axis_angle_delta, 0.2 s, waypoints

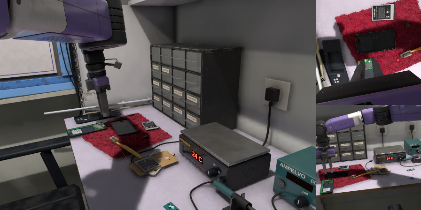R 616 628 69, 8 0 -100, 5 -100 0, 22. Camera 442 -221 367, 40 86 -31, 90 -44 -3

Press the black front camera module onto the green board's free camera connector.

position: -0.3 0.0 2.0; rotation: -0.99 0.01 -0.13 0.2
